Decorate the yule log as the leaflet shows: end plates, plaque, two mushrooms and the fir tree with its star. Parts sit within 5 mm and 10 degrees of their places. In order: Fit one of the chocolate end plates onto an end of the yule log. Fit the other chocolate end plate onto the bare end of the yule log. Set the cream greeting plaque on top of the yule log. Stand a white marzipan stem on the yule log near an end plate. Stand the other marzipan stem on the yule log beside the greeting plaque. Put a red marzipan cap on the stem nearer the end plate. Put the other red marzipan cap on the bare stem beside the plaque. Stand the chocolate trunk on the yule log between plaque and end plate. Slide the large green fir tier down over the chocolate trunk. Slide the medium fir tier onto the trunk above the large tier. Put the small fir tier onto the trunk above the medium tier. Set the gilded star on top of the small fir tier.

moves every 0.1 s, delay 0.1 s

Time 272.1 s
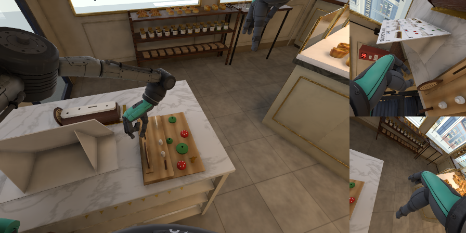C548 R554548371500600500510500599096t515488623i521606624m504606625r487607622l472604602e602529283 L470621332505589454596508526007t515469625i516437625m507456574r490460566l478460560e439541311

L504518497496500499500
hold
L499501500
hold
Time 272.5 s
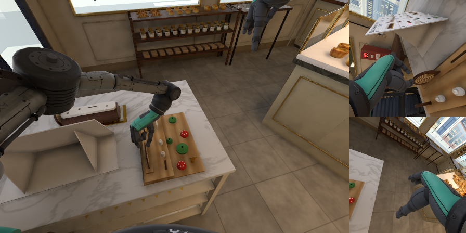C548 R555548371500600500510500599096t515488623i521606624m504606625r487607622l472604602e602529283 L472627330505586450596509525007t515469625i516437625m507456574r490460566l478460560e441545311

hold
hold
L503501500500501498500
L505503500500501497500
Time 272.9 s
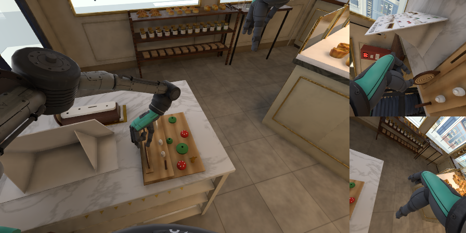C548 R555548371500600500510500599096t515488623i521606624m504606625r487607622l472604602e602529283 L472627331506586450597508525007t515469625i516437625m507456574r490460566l478460560e441545311

L504508500
L501512500
L500513500
L500511500
